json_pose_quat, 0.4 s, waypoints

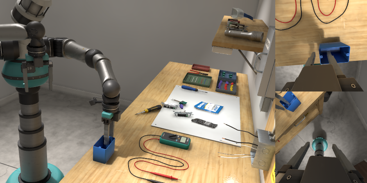R 401 7 1154, 0 0 -100, 0 -100 0, 80. L 564 254 960, 0 0 -100, 71 -70 0, 40. Camera 1481 -120 1589, -82 44 -38, 44 89 8
{"right": {"position": [0.401, 0.007, 1.154], "rotation": [0.000, -1.000, 0.000, 0.000], "gripper": 0.080}, "left": {"position": [0.564, 0.254, 0.960], "rotation": [0.001, 0.922, 0.387, 0.001], "gripper": 0.040}}

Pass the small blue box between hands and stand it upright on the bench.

{"left": {"position": [0.564, 0.254, 0.948], "rotation": [0.002, 0.923, 0.386, 0.005], "gripper": 0.007}}
